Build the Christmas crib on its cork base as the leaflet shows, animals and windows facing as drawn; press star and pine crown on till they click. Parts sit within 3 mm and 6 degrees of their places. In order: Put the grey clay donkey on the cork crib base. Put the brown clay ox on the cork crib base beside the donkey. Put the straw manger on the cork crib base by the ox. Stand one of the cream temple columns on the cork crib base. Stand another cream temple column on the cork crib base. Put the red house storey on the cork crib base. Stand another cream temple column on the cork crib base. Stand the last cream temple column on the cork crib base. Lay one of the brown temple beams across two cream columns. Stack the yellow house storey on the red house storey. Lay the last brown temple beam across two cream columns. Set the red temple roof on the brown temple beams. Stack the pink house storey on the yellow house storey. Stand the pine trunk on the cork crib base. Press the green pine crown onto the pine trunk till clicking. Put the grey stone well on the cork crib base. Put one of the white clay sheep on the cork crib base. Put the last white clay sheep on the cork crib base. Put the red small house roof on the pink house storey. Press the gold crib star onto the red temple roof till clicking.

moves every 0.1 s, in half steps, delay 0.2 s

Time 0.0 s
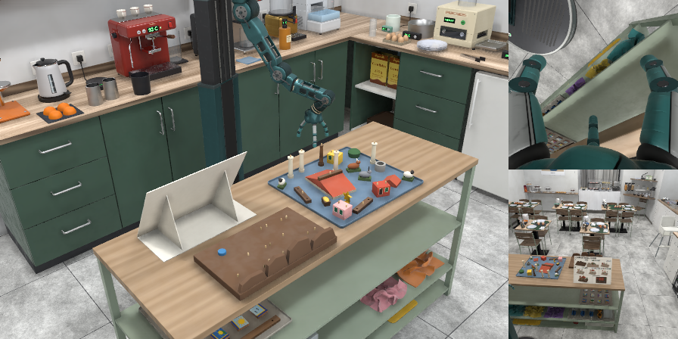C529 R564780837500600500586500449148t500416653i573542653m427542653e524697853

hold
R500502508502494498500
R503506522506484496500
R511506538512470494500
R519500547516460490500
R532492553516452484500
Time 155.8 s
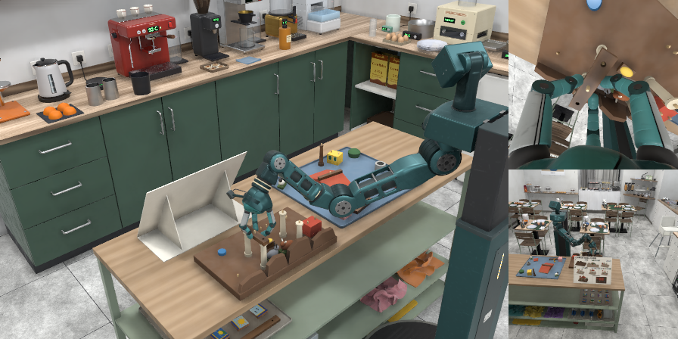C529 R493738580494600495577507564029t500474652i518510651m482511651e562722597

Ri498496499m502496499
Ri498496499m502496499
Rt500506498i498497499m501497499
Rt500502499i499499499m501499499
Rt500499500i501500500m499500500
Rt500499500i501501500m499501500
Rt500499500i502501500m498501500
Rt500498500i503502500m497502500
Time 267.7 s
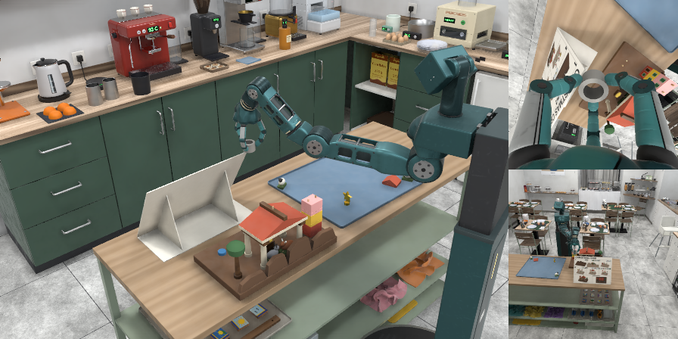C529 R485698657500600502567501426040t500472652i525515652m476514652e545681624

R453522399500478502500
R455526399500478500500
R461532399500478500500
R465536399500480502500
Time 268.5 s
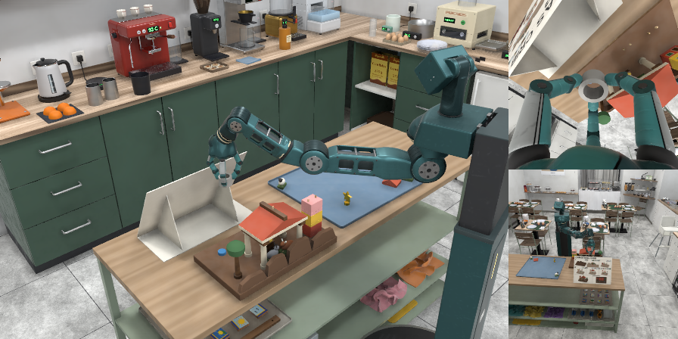C529 R466710615499600503587502450040t500472652i525515652m476514652e540684600

R488586430500486500500
R492594444500490500500
R495600458500492502500
R495600470
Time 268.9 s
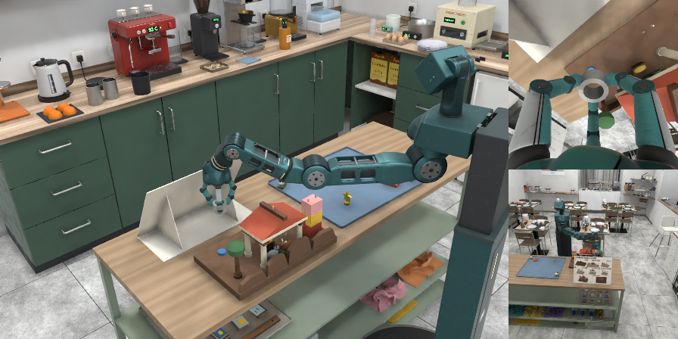C529 R462725598500600503592502461040t500472652i525514652m476514652e540692591

R498592484498496500500
R500578492
R500562498
R500548498
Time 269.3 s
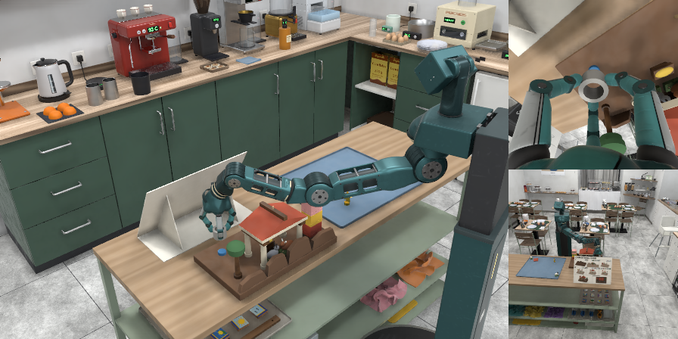C529 R461746591499600503594502465040t500472652i525514652m476514652e542705588

R500524500
R500508500
R500500500
Ri490493496m510494496
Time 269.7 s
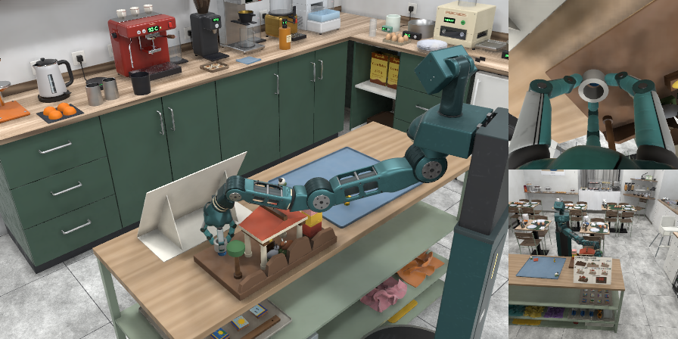C529 R461756591500600503594501465040t500472652i525514652m476514652e543709588

hold
R504502498
R506504496
R506506496
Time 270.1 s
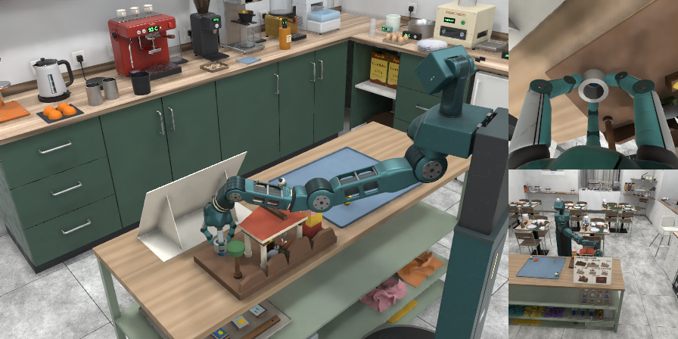C529 R461756590499600503594502465040t500472652i525515652m476514652e543710588

R504506498
R502508500
R500510500t500509497i490493496m510493496
R500510500i490493496m510493496
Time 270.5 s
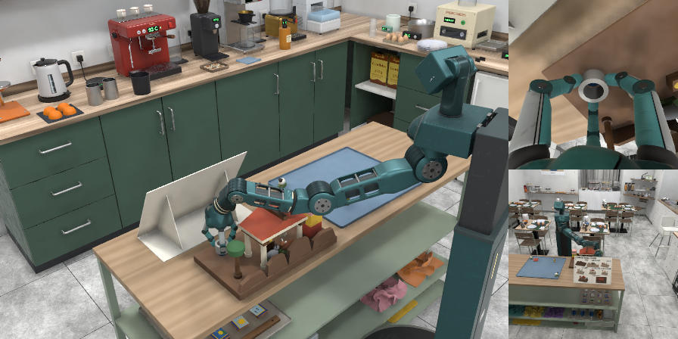C529 R462758590499600503594502465040t500472652i525515652m476514652e544712587

R500510500i490493496m509493496
R502510500i490493496m509493496
R502508500i490493496m509493496
R502506500i490493496m509493496
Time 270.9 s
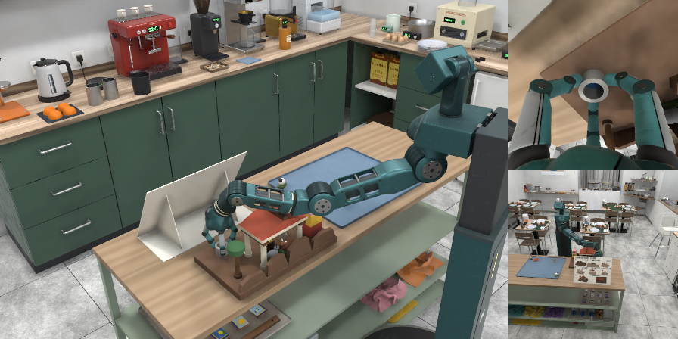C529 R462760590499600503594502465040t500472652i525514652m476514652e544713587

Ri490493496m509493496
Ri490493496m509494497
R500502500500500500500i490493496m509494497
Ri490493496m509494497
Ri490492496m509493497
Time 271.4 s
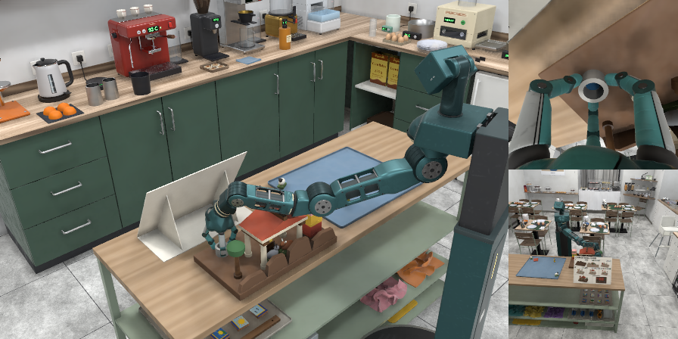C529 R462761590499600503594502465040t500472652i525514652m476514652e544713587

Rt500505498i494495498m506496498
Rt500501500i499499500m501499500
R502502500t500499500i501500500m499500500
Rt500499500i501501500m499501500
Rt500498500i502501500m498501500
Rt500498500i503501500m498501500
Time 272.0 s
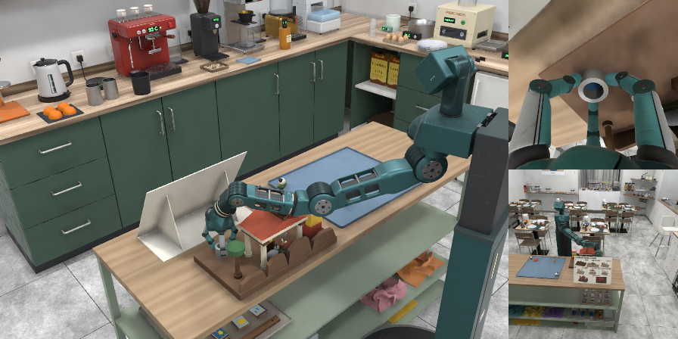C529 R462761590499600502594502465042t500470653i526515653m475514652e544713587

Rt500495500i504502500m495503500
hold
hold
hold
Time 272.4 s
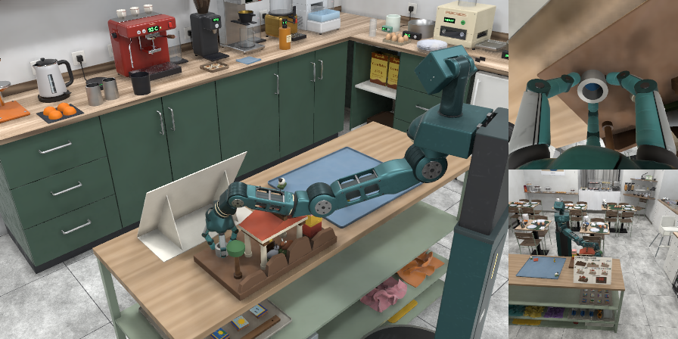C529 R462761590499600503594502465048t500467653i528516653m473516652e545714587

R500492500
R500476500
R500454502
R498432502
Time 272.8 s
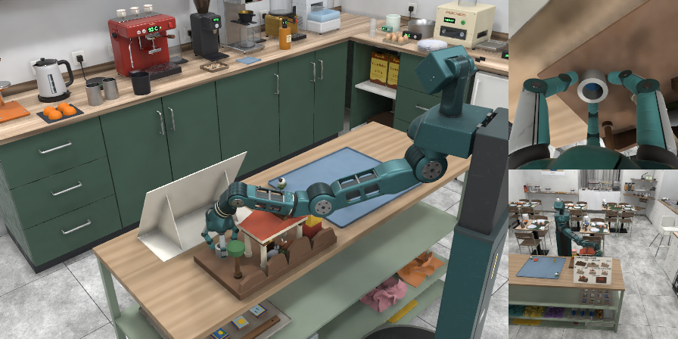C529 R462761590499600503594502465054t500464653i530518653m469518652e545714587

R500414506500502500500
R500398510
R500390516500504500500
R501388524500506500500
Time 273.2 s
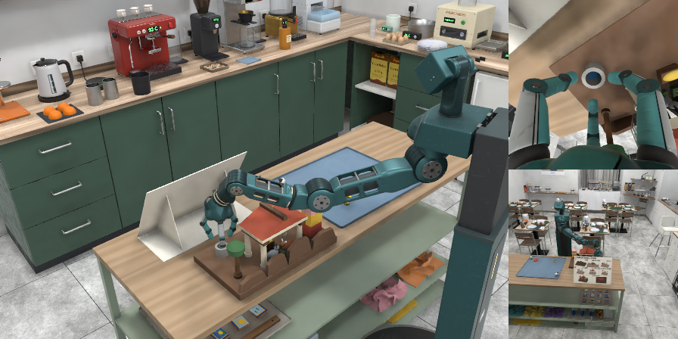C529 R462747590499600503594502465054t500464653i530518653m469518652e543708587

R503390534500508498500
R503394546500510498500
R504402560500514500500t500501500
R506414574500516500500
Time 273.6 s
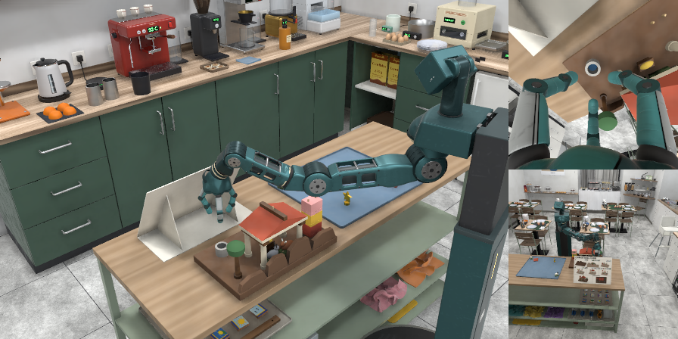C529 R462725595499600502592502461054t500464653i530518653m469518652e540693589

R511426586500520500500t500502500i498499500m502499500
R517438596498522500500t500501500i499499500m501499500
R523452601498524500500t500501500
R527462607500526500500t500501500m501499500
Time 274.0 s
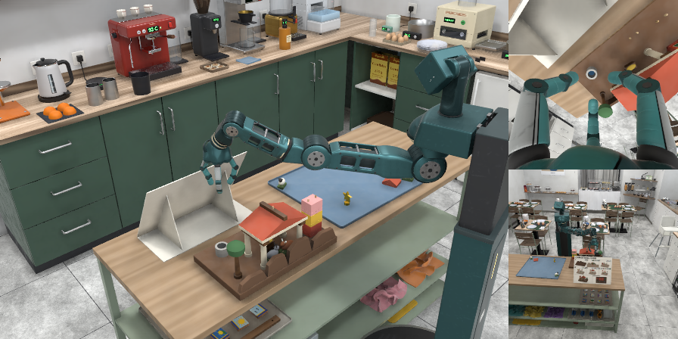C529 R464706610500600502587502451054t500465653i530517653m469518652e541673597

R531474607500526500500i499499500
R533484609500526500500t500505499i494497499m505497499
R535492609500526500500t500503500i498499500m502499500
R539498609500528500500t500504499i496498499m504498499
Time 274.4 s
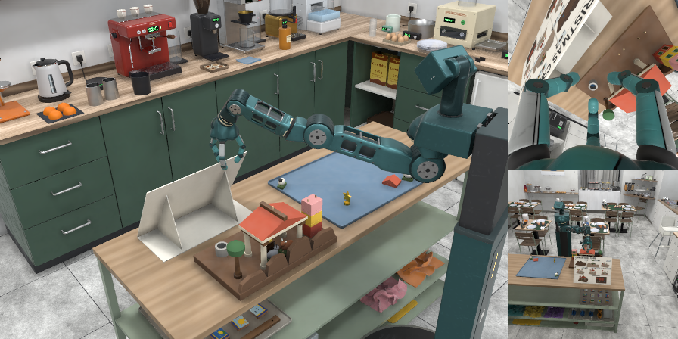C529 R470698631500600501576501436051t500467653i529517652m471517652e544663608

R543504607500528500500t500500501i500500501m500500501
R545510607500528500500
R547516605500528500500m500500501
R551522601500526500500
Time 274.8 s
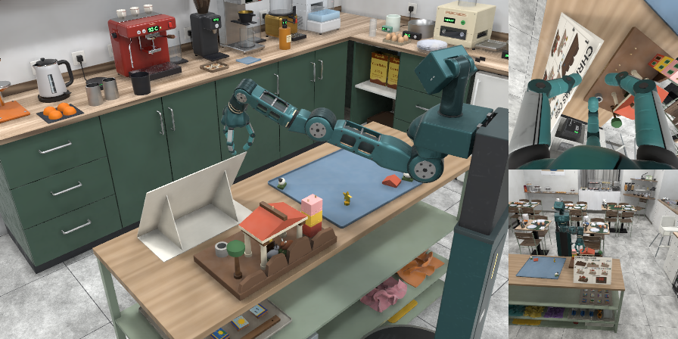C529 R478697654500600501562501422043t500470652i525515652m474515652e547663620

R557528596500526500500
R561534592500526498500
R563538588500526498500
R565544584500526500500
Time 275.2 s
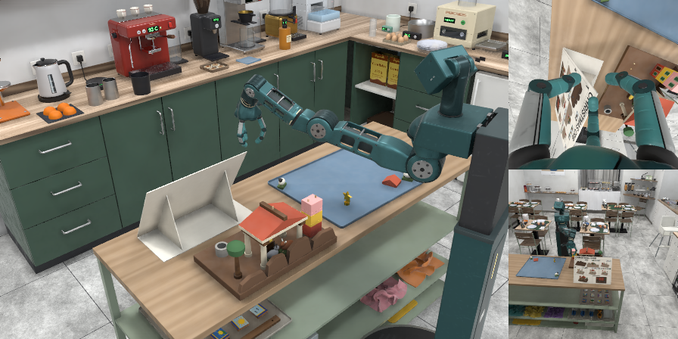C529 R489701675500600500546501411044t500469653i526515653m474515653e550671632

R566552578500524500500
R566562572500522500500
R562570564500522500500
R556580556500520498500
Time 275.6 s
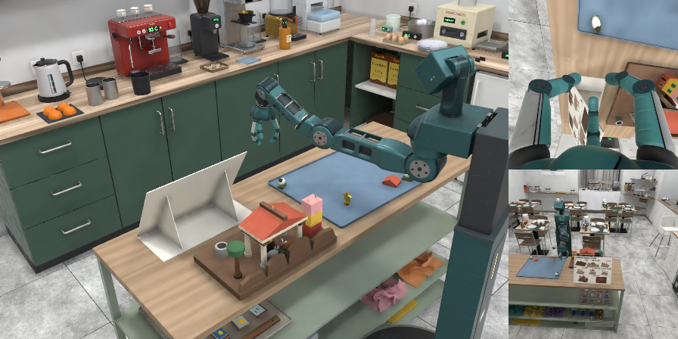C529 R502711693500600500529500404044t500469653i526515653m474515653e555683642

R545584545500514498500
R533582529500510500500
R521572517500506500500
R510556508500504500500
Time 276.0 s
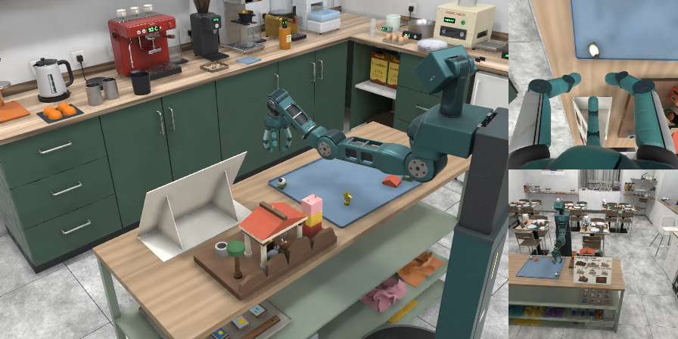C529 R514727705500600500515500401044t500469653i526515653m474515653e561698649

R504540504
R500520500
R500506500
hold
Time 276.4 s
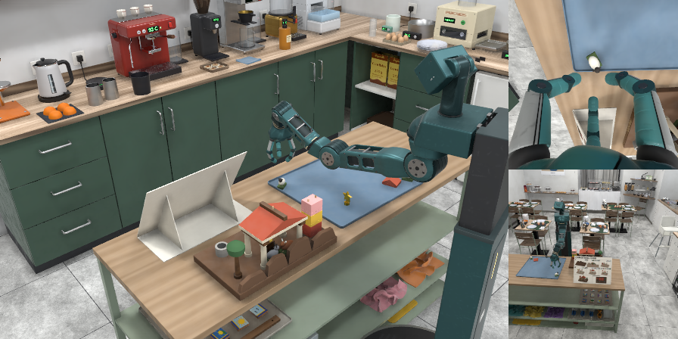C529 R517739707500600499512499401044t500469653i526515653m474515653e564707649

hold
R500502500
R500514500e500514500
R500532500e500532500
R500546500e500546500
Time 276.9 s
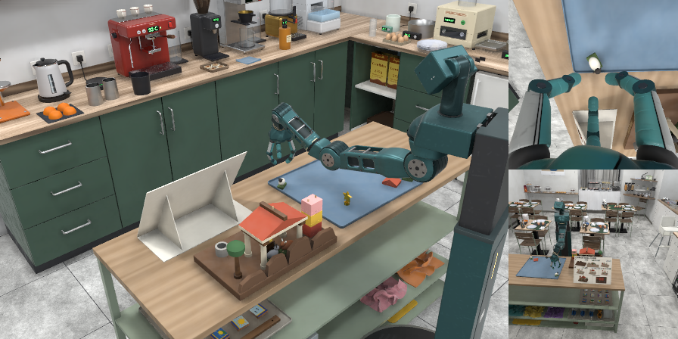C529 R517740708500600500512500401044t500469653i526515653m474515653e564707649

R500550500e500550498
R500546500e500546498
R500536500e498538500
R500520500e498524498
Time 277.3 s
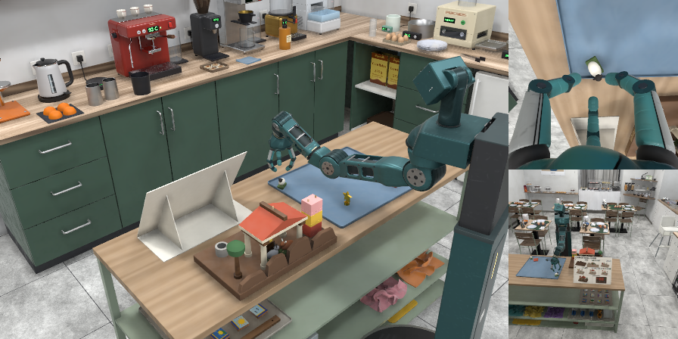C529 R517750708500600500512500401044t500469653i526515653m474515653e564716649

hold
R500498500
hold
hold
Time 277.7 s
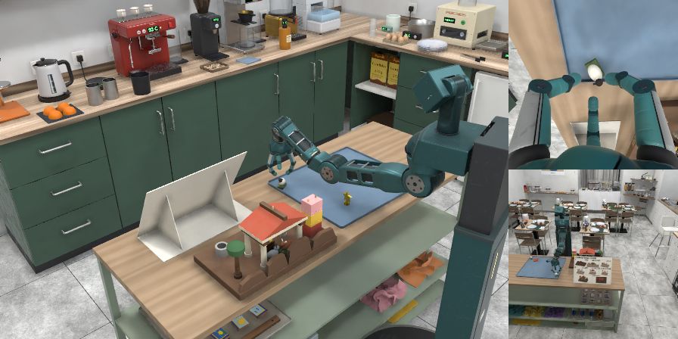C529 R517753708500600500512500401044t500469653i526515653m474515653e564721649

R502514500t500502500i498499500m501499500
R502526500502498500500
R502538500
R502544498
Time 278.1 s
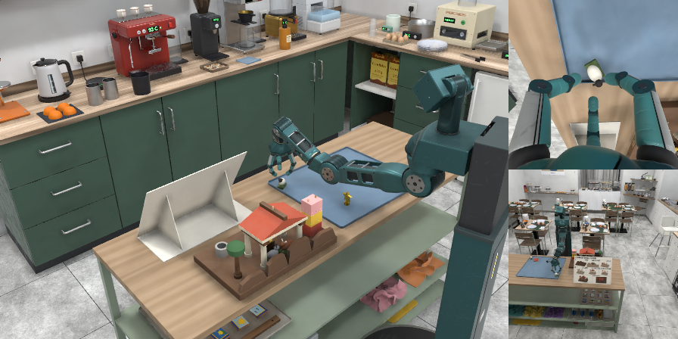C529 R517755707500600500512500401043t500470653i526515653m475515653e564722649

R500538500
R500528500
R500520500
R500518500
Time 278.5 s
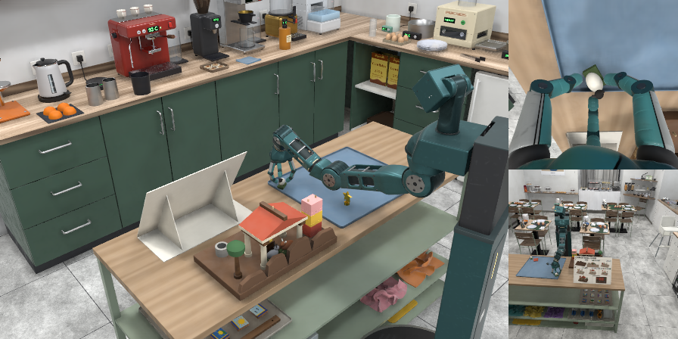C529 R517763708500600500513500401040t500471653i524514653m475514653e565727648

R500510500
hold
hold
Rt500504500i496498500m503498500
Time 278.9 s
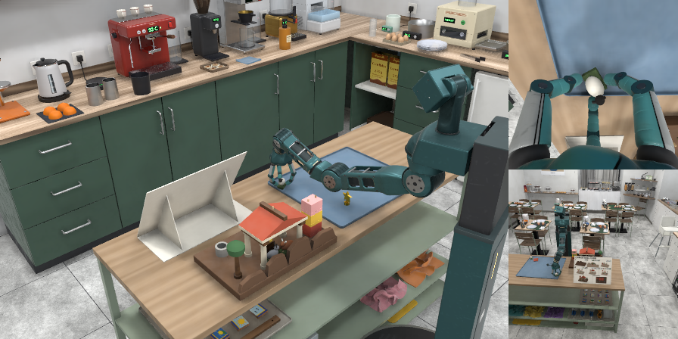C529 R517766707500600500513500401040t500471653i524514653m475514653e566729648

Rt500506500i495497500m505497500
Rt500507500i494497500
Rt500507499i494497499m505497499
Rm505497499
Rt500504498i495497497m505497498
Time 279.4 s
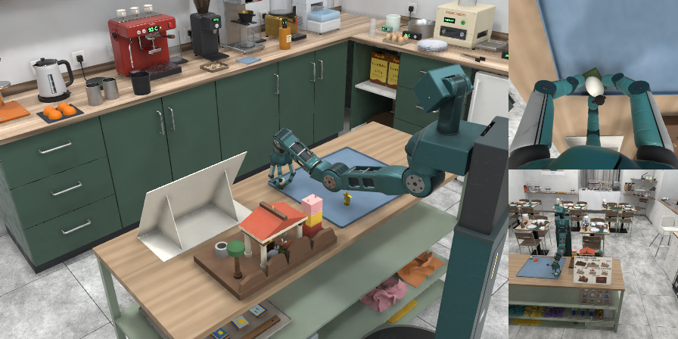C529 R517766707500600500513500401031t500477653i520512653m479512653e566729647

Rt500507497i490495495m509495496
Ri489494495m510495496
Rt500507497m509495496
Ri490495496
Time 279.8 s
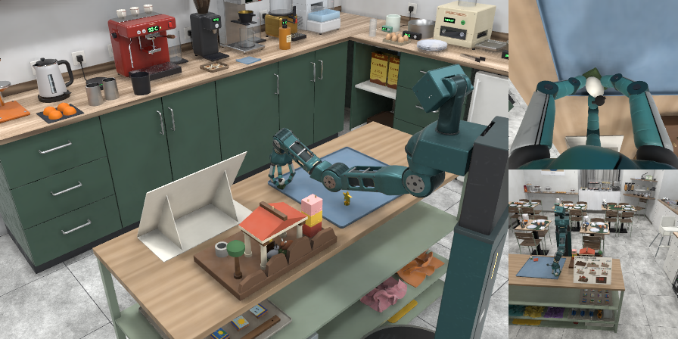C529 R517766707500600500513500401027t500479653i519511652m480511652e566729647

hold
Rm509495496
hold
R500498500
R500484500
R500466500
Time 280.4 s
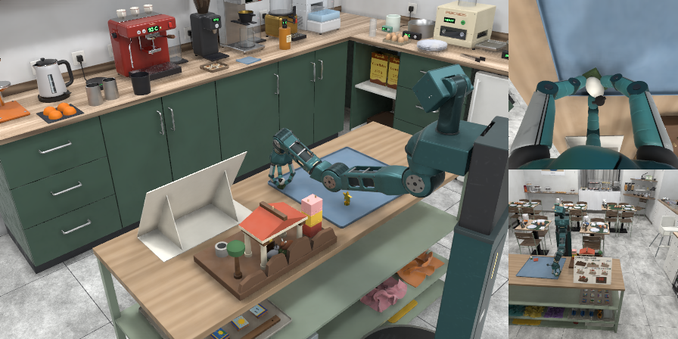C529 R517766707500600500513500401027t500479652i519511652m480511652e566729647

R500448500
R500440500
R500444500
R500458500
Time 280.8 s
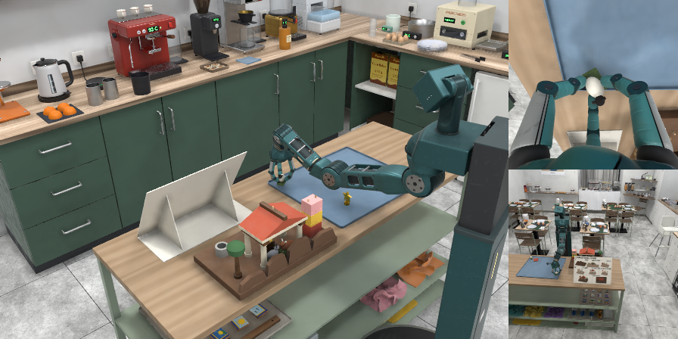C529 R517760708500600500513500401027t500479652i519511652m480511652e565726648

R500478500
hold
hold
hold
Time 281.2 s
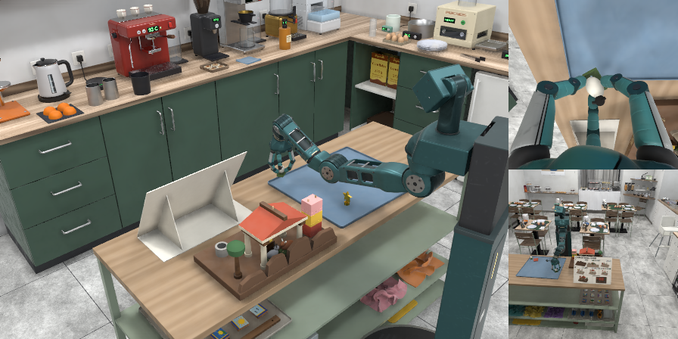C529 R517751708500600501513501401027t500479652i519511652m480511652e564720649

R500494498
R500486498e500486500
R500474500e500472500
R502464500e500462500
R502456500e500456500
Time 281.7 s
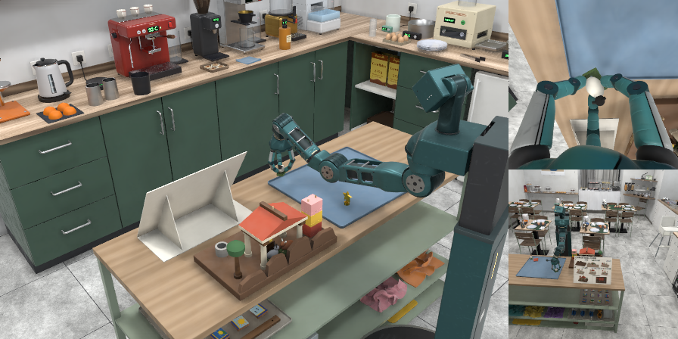C529 R517750707500600500513500401027t500479652i519511652m480511652e564719649

R500446500e500448502
R500438500e498442502
R500442500e498446502
R500454500e500454500
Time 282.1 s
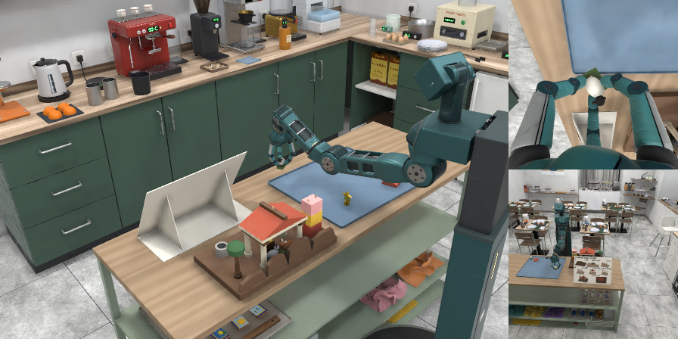C529 R517740707500600500513500401027t500479652i519511652m480511652e564710649

R500458500e500456500
R500454500e500452500
R500452500e500452500
R500452500e500452500
